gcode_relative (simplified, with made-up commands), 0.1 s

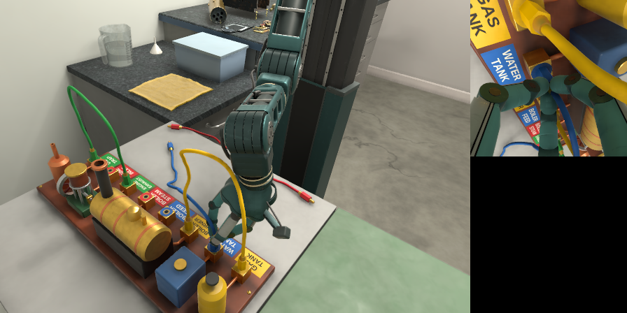R 527 187 83, 38 -27 -89, 73 -51 46, 3, tips 0 -9 151, 9 5 152, -9 5 151. Base. Camera 806 468 581, -59 -53 -61, -69 72 5

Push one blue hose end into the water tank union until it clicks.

G91 G1 X-0.3 Y0.0 Z2.0 A0.0 B0.0 C-0.2 S34.9
